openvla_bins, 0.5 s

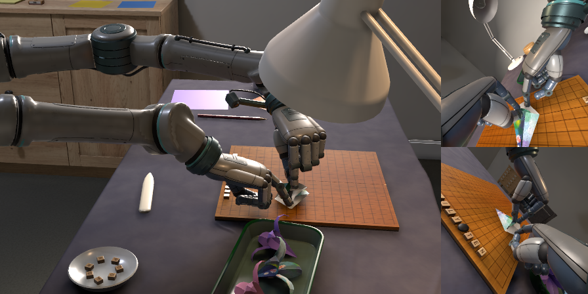R 59 117 966, 21 91 35, 97 -24 4, 0, tips 33 78 94, 29 110 115, 5 29 74, -8 26 69, -19 29 64. L 130 61 994, 9 99 13, -29 -10 95, 0, tips 15 -40 124, 18 -52 120, 6 -33 71, -8 -28 65, -17 -31 57. Camera 1255, 0 -91 -42

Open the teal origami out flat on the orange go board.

128 130 129 128 128 128 0 128 128 128 128 128 128 128 128 128 128 128 128 128 128 128 128 128 128 128 128 128 0 128 128 128 128 128 128 128 128 128 128 128 128 128 128 128
